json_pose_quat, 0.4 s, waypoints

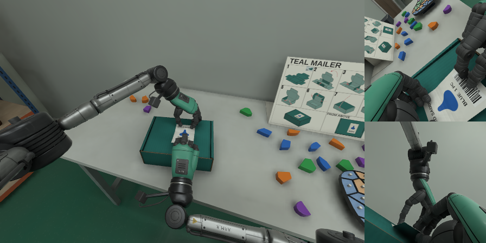R 468 65 109, 91 1 -42, 42 1 91, 0, tips 15 38 124, 24 53 126, 6 54 125, -10 43 56, -22 42 51. L 565 64 101, 5 4 -100, 0 100 4, 30, tips 15 -24 124, 21 -68 125, 4 -70 125, -13 -70 122, -27 -72 109. Base. Head 8 36. Camera 140 13 519, 72 11 -68, 14 -99 -2
{"right": {"position": [0.468, 0.065, 0.109], "rotation": [0.378, 0.593, 0.600, 0.381], "gripper": 0.000, "thumb": [0.015, 0.038, 0.124], "index": [0.024, 0.053, 0.126], "middle": [0.006, 0.054, 0.125], "ring": [-0.010, 0.043, 0.056], "little": [-0.022, 0.042, 0.051]}, "left": {"position": [0.565, 0.064, 0.101], "rotation": [0.024, 0.000, 0.999, 0.021], "gripper": 0.030, "thumb": [0.015, -0.024, 0.124], "index": [0.021, -0.068, 0.125], "middle": [0.004, -0.070, 0.125], "ring": [-0.013, -0.070, 0.122], "little": [-0.027, -0.072, 0.109]}, "base": [0.000, 0.000, 0.000], "head": [0.143, 0.630]}

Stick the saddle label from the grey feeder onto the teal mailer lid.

{"right": {"position": [0.430, 0.058, 0.116], "rotation": [0.253, 0.463, 0.755, 0.390], "gripper": 0.016, "thumb": [0.015, 0.029, 0.124], "index": [0.024, 0.061, 0.126], "middle": [0.006, 0.061, 0.125], "ring": [-0.010, 0.041, 0.061], "little": [-0.021, 0.039, 0.055]}, "left": {"position": [0.565, 0.065, 0.096], "rotation": [0.022, 0.000, 0.999, 0.028], "gripper": 0.031, "index": [0.021, -0.072, 0.126], "middle": [0.004, -0.069, 0.125], "little": [-0.028, -0.074, 0.109]}, "head": [0.141, 0.629]}
